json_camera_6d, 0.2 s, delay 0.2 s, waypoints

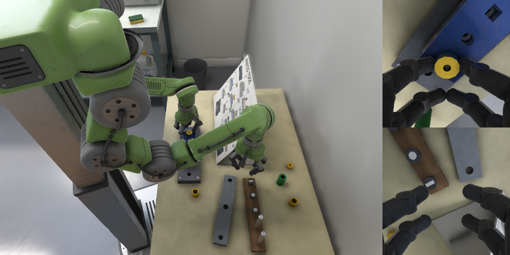R 196 135 883, 5 64 77, -89 -33 33, 35, tips 18 -26 146, 18 25 146, -18 25 146, -18 -26 147. L -18 10 1095, 1 59 81, -78 51 -36, 21, tips 18 19 147, 18 -18 147, -18 -7 143, -18 8 143. Base. Camera 927, -5 -64 -77
{"right": {"position": [0.196, 0.135, 0.883], "rotation": [-0.463, 0.697, -0.548, -0.885, -0.330, 0.328], "gripper": 0.035, "thumb": [0.018, -0.026, 0.146], "index": [0.018, 0.025, 0.146], "middle": [-0.018, 0.025, 0.146], "ring": [-0.018, -0.026, 0.147]}, "left": {"position": [-0.018, 0.010, 1.095], "rotation": [0.623, 0.626, -0.468, -0.782, 0.506, -0.364], "gripper": 0.021, "thumb": [0.018, 0.019, 0.147], "index": [0.018, -0.018, 0.147], "middle": [-0.018, -0.007, 0.143], "ring": [-0.018, 0.008, 0.143]}, "base": [0.000, 0.000, 0.000]}

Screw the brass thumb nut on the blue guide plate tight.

{"right": {"position": [0.196, 0.135, 0.883], "rotation": [-0.463, 0.696, -0.548, -0.885, -0.330, 0.328], "gripper": 0.034, "thumb": [0.018, -0.026, 0.146], "index": [0.018, 0.025, 0.146], "middle": [-0.018, 0.025, 0.146], "ring": [-0.018, -0.025, 0.146]}, "left": {"position": [-0.021, 0.012, 1.093], "rotation": [0.779, 0.503, -0.375, -0.627, 0.621, -0.471], "gripper": 0.031, "thumb": [0.018, 0.025, 0.147], "index": [0.018, -0.024, 0.146], "middle": [-0.018, -0.017, 0.144], "ring": [-0.018, 0.017, 0.144]}, "base": [0.000, 0.000, 0.000]}
